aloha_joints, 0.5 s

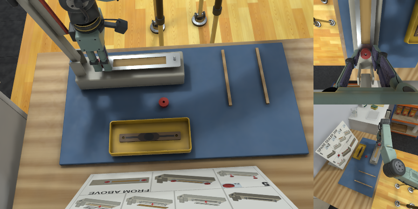R joints -3 113 89 83 67 94 -163, 648 -366 906, 0 1 -100, 99 -14 0, 34. Torso joints 555. Camera 1113 -260 1580, -42 2 -91, 16 98 -6
[-0.050, 1.974, 1.553, 1.446, 1.177, 1.640, -2.845, 0.28, 0.555]

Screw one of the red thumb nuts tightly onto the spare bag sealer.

[-0.049, 1.974, 1.553, 1.446, 1.177, 1.640, -2.844, 0.18, 0.555]
